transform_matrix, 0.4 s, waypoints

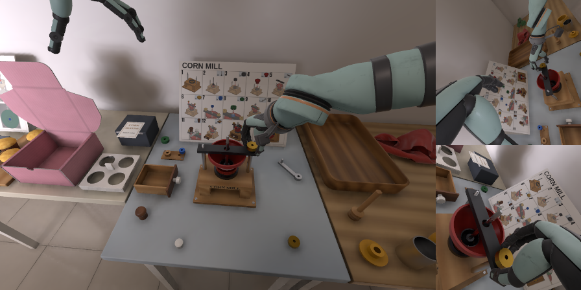R 523 -83 175, 0 -1 -100, 89 45 -1, 31, tips 13 17 105, 20 61 106, 5 61 105. L 516 198 410, 1 0 -100, -50 87 0, 81, tips 13 25 95, 18 -104 95, 3 -104 96. Base. Camera 180 1 501, 73 1 -68, 1 -100 0
right matrix: -0.449 0.893 -0.004 0.523 0.893 0.449 -0.013 -0.083 -0.010 -0.010 -1.000 0.175; gripper: 0.031; thumb: 0.013 0.017 0.105; index: 0.020 0.061 0.106; middle: 0.005 0.061 0.105
left matrix: -0.867 -0.499 0.006 0.516 -0.499 0.867 0.002 0.198 -0.006 -0.001 -1.000 0.410; gripper: 0.081; thumb: 0.013 0.025 0.095; index: 0.018 -0.104 0.095; middle: 0.003 -0.104 0.096
base: 0.000 0.000 0.000

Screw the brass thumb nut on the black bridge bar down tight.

right matrix: -0.595 0.804 -0.004 0.525 0.804 0.595 -0.004 -0.083 0.000 -0.006 -1.000 0.175; middle: 0.005 0.062 0.105
left matrix: -0.864 -0.503 0.000 0.516 -0.503 0.864 0.006 0.199 -0.003 0.006 -1.000 0.410; thumb: 0.012 0.025 0.095
